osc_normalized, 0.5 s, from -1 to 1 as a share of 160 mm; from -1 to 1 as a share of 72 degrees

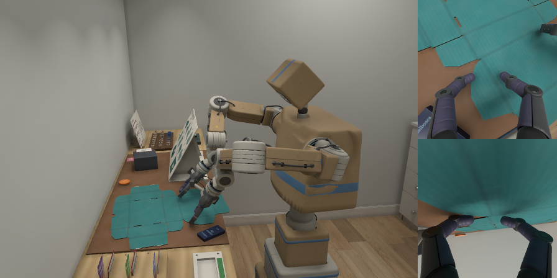R 517 -128 13, 69 4 -72, 9 99 14, 44, tips 0 -31 130, 0 30 131. L 457 81 26, 46 -31 -83, -36 -92 15, 46, tips 0 31 146, 0 -31 146. Base. Camera 478 1221 693, -7 -95 -30, -100 8 -3

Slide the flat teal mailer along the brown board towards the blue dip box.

[-0.316, 0.024, -0.003, 0.004, 0.041, 0.063, 0.30, 0.000, 0.000, 0.000, 0.000, 0.000, 0.000, -0.306, 0.019, 0.001, 0.000, 0.000, 0.000, 0.29, 0.000, 0.000, 0.000, 0.000, 0.005, 0.007, 0.000, 0.000, 0.000]
